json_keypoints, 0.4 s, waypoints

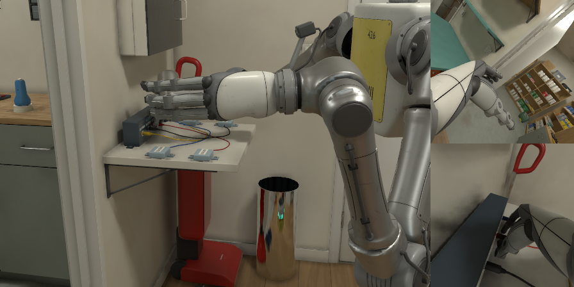R 652 -680 37, 35 -11 -93, -31 -95 0, 8, tips 17 34 122, 18 69 124, 7 48 70, -11 46 62. L 547 323 365, 70 -70 -9, -71 -71 2, 104, tips 9 10 133, 25 -112 135, 6 -113 135, -11 -113 131. Base. Camera 542 1024 489, -6 -95 -30, -100 7 -1
{"right": {"points": [609.5, -666.3, 148.7, 656.0, -666.8, 37.2, 647.4, -693.4, 37.3], "thumb": [17.0, 34.0, 122.1], "index": [18.2, 68.6, 123.6], "middle": [6.8, 47.8, 69.6], "ring": [-10.7, 45.8, 61.7]}, "left": {"points": [462.2, 407.9, 376.0, 502.9, 279.6, 365.9, 590.2, 367.2, 363.3], "thumb": [8.8, 9.9, 133.1], "index": [24.9, -112.5, 134.8], "middle": [6.5, -112.5, 135.3], "ring": [-11.4, -113.2, 131.3]}, "base": [0.0, 0.0, 0.000]}

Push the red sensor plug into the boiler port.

{"right": {"points": [592.5, -662.1, 177.0, 639.7, -660.5, 65.5, 629.8, -691.3, 65.5], "thumb": [16.6, 30.4, 122.0], "index": [17.6, 70.7, 123.6], "middle": [6.8, 47.0, 78.7], "ring": [-10.7, 43.7, 70.3]}, "left": {"points": [462.1, 408.1, 375.9, 502.9, 279.8, 365.9, 590.2, 367.3, 363.4]}}
